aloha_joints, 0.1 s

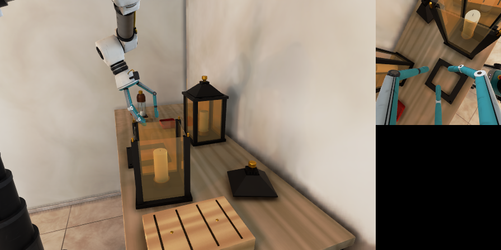R joints 113 2 -121 95 -93 70 102, 516 55 962, 36 -19 -91, -91 15 -39, 59, tips 0 -36 199, 32 18 199, -31 18 200. Torso joints 402. Camera 295 -761 1250, 41 84 -35, 90 -44 -1
[1.966, 0.036, -2.114, 1.658, -1.615, 1.227, 1.784, 0.34, 0.000, -0.036, 0.199, 0.032, 0.018, 0.199, -0.031, 0.018, 0.200, 0.402]

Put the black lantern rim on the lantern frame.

[1.882, -0.020, -2.168, 1.625, -1.799, 1.121, 1.907, 0.34, 0.000, -0.036, 0.199, 0.031, 0.018, 0.199, -0.031, 0.018, 0.199, 0.402]
